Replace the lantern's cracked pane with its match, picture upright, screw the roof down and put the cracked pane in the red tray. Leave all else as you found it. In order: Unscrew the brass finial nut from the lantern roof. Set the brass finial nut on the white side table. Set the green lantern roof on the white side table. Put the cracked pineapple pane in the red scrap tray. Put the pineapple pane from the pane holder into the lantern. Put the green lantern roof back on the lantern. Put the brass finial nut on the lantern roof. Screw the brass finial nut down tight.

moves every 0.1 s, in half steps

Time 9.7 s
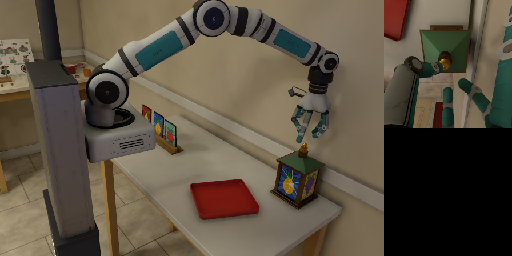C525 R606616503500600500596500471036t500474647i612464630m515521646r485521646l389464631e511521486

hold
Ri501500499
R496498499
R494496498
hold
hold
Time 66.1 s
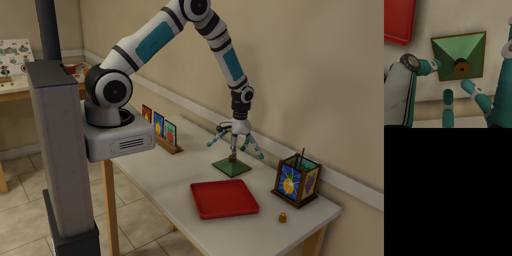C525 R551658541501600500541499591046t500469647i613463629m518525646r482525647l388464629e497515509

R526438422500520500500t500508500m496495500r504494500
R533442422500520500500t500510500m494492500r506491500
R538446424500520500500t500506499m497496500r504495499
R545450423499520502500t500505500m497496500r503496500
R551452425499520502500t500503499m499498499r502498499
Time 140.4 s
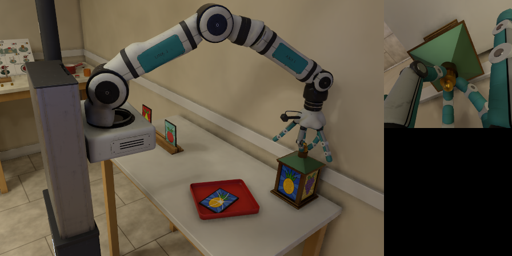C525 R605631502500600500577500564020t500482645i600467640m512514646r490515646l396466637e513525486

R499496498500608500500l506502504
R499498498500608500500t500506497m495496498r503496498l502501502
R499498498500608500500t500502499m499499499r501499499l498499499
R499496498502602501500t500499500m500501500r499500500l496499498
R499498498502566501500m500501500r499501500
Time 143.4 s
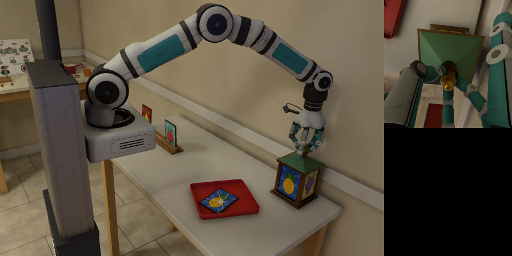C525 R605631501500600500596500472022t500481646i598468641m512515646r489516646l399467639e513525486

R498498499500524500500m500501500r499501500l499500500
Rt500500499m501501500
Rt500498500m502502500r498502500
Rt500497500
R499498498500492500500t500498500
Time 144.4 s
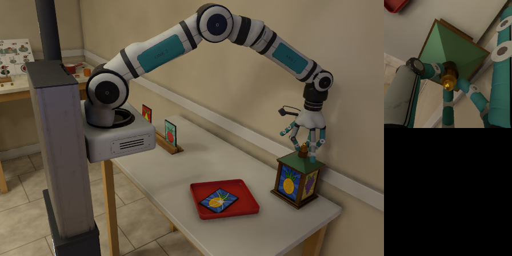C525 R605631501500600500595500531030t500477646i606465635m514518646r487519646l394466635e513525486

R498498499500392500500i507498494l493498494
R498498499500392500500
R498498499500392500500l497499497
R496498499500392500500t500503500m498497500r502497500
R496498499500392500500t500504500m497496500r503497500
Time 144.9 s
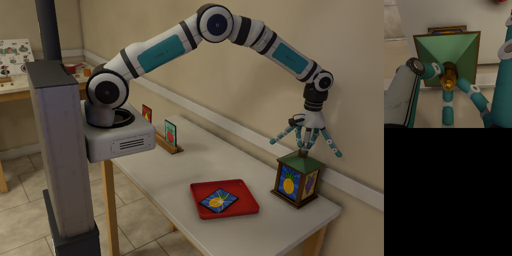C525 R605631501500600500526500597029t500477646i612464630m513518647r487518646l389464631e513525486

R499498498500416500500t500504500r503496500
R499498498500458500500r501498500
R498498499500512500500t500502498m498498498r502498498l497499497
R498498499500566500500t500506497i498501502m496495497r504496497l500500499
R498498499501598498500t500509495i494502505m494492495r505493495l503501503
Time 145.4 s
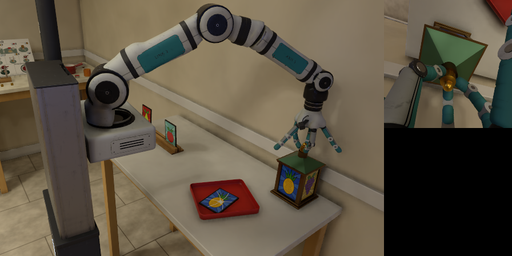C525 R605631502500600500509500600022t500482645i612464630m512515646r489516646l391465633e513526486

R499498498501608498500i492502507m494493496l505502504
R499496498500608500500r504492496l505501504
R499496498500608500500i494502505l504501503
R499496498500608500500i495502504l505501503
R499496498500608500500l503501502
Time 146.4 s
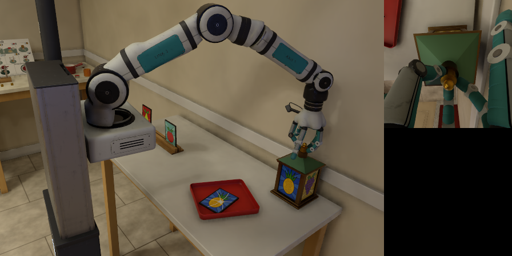C525 R605631501500600500594500466023t500481645i600467640m512516647r490516646l398466638e513525486

R498498499501460498500t500499500m501501500r499501500
R498498499500416500500t500499500r499501500
R498498499500396500500m501501500
R498498499500392500500r499501500
R496498499500392500500t500499500i505498496m501502500r499501500l495499497
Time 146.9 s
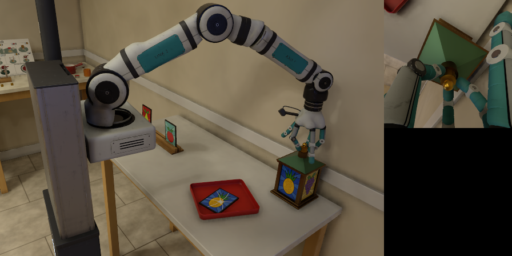C525 R605631501500600500595500530026t500479646i598468641m513517646r488517646l400467640e513525486

R496498499500392500500t500498500i510497492r498501500l492498494
R499498498498392499500t500498501i510497493r498501501l495498496
R499498498498390499500t500498501i513496489m499500500r499501501l491497492
R498498499500390500500t500502501m497497500r502498501
R498498499500392500500t500504500r503496500
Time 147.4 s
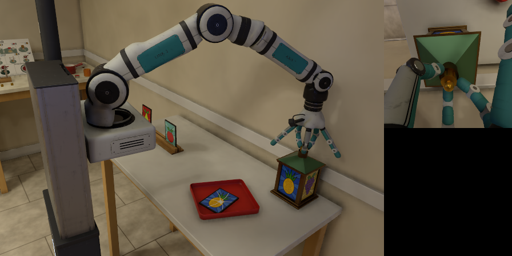C525 R605631501500600500526500597029t500478647i610464632m513518647r487518647l390464632e513525486

R498498499500416500500t500505500m497496500r503495500
R498498499500458500500t500501499m499499499r501499499
R496498499500512500500t500503497i498501502m498497497r503497497l502501502
R496498499500566500500t500507496i494502505m496494496r505494496l506502505
R498498499500598500500t500509496m495492496r506493495
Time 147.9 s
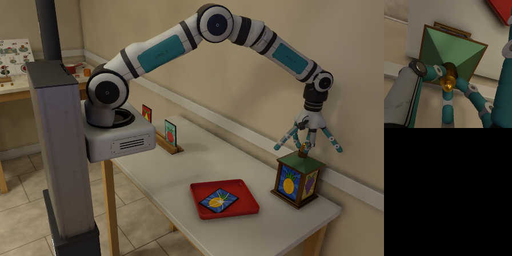C525 R605631501500600500509500600022t500482645i610464631m512515646r489515646l390464632e513525486

R499496498500608500500t500507496i494502505m494494496r505492495l506502505
R499496498501608498500t500507496i494502505l506502505
R499496498501608498500i494502505l506502505
R499496498500608500500i494502504m493495496l506502504
R499496498500608500500i494502504r504492496l506502504
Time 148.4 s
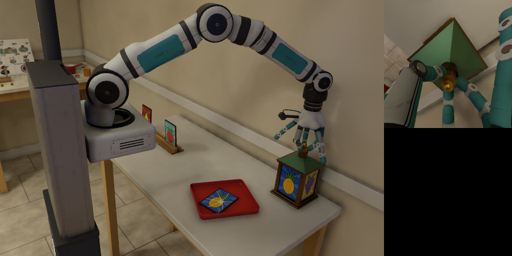C525 R605631501500600500588500547020t500483645i601467639m512514646r490515646l399467639e513525486

R498496499500608500500i493502504m492495496r503492496l505502503
R496496499502608501500i493502504r501492497l506502503
R498496499502602501500t500504498i494502503m494497497r500496498
R499498498500566500500t500505498i495502503m493497497r501495498l505501502
R498498499t500507497i496502502m494496497l505501502
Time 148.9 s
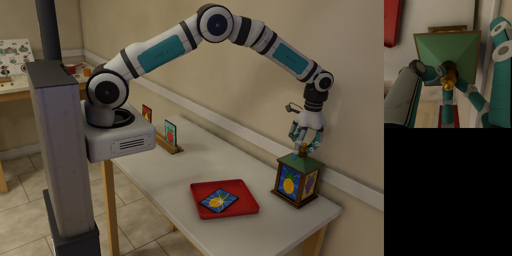C525 R605631501500600500593500463020t500481645i592470644m511515646r489514645l407470643e513525486

Rt500506497m495497497r502497498l504501502
Rm495496497
Rt500505498m496497498r502497499l501500500
Rt500502499m499499499r501499499l499500500
Rt500499500i501500500m500501500r499500500l499500499
R498498499500498500500
R498496499t500499500m500501500r499501500
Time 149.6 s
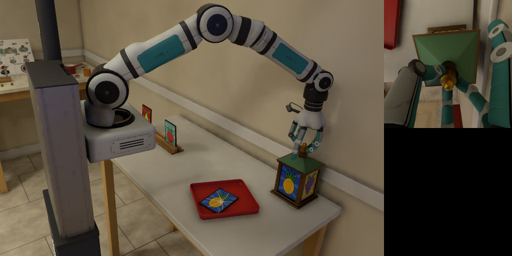C525 R605631501500600500593500463023t500480646i590471645m512516646r488514646l411471644e513525486

R498490499m501501500
R498478499t500497500m502502500r498503500
R496462499501502498500t500493500i507497496m504505500r496506500l493498497
R492446498t500490500i513495492m506508500r494509500l486495492
R480438496500502500500t500488501i516494489m507510501r493511501l483494489
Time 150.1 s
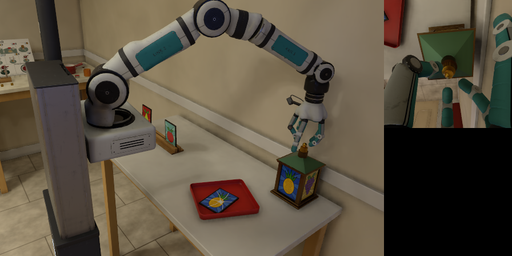C525 R605624501501600500593499462036t500473646i596469642m515521646r484520645l404469641e511522486

R466436494t500488501i512496491m507510501r493511501l486495490
R446434491t500488501i510497492m507510501r493511501l490497493
R429434488t500489500i507498494m507510500r493510500l494499495
R422436488t500489500m507510500r493510500
R429444488t500489500m507510500r493510500l498500499
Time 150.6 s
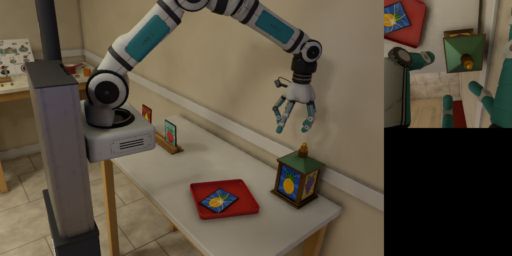C525 R588606499501600500592499462077t500453647i612464630m527537647r473537647l388464630e497505483

R448460491t500489500m507510500r493510500l499499499
R468474495t500489500m507510500r493510500
R484488498t500489500m507509500r493509500
Rt500489500m507509500r493509500
Rt500489500m507509500r493509500
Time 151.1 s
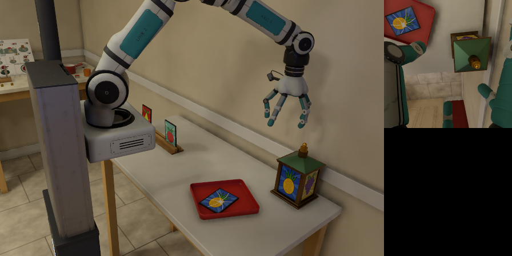C525 R583601498500600500592500462113t500435647i612464629m538552647r462552647l387463629e489499482

Rt500489500m507509500r493509500
Rt500489500m507509500r494509500
Rt500489499m507509499r494509499
Rt500491499m507509499r494509499
Rt500489500m506509500r493510500
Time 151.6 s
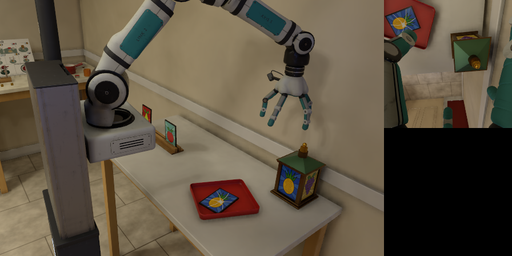C525 R583601498500600500592500462144t500419647i612464629m547564647r453564646l387463629e489499482

Rt500490500m506508500r494508500
Rt500494500m503505500
hold
hold
hold
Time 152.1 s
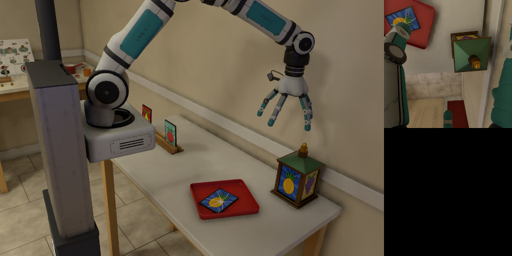C525 R583601498500600500592500462158t500409647i612464629m553573647r447572646l387463629e489499482

hold
hold
hold
hold
hold
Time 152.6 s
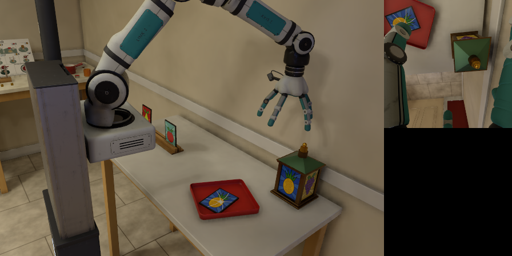C525 R583601498500600500592500462158t500409647i612464629m553573647r447572646l387463629e489499482

done
